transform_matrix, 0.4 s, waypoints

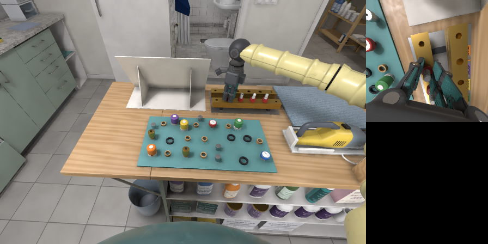R 824 -261 81, 0 0 -100, 83 -55 0, 24. Base. Camera 131 -4 621, 70 -3 -72, -4 -100 0
matrix: 0.552 0.834 0.000 0.824 0.834 -0.552 -0.001 -0.261 -0.001 0.000 -1.000 0.081; gripper: 0.024
base: 0.000 0.000 0.000

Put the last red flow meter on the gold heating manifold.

matrix: 0.163 0.987 -0.001 0.824 0.987 -0.163 0.000 -0.261 0.000 -0.001 -1.000 0.079; gripper: 0.034
base: 0.001 0.000 -0.001
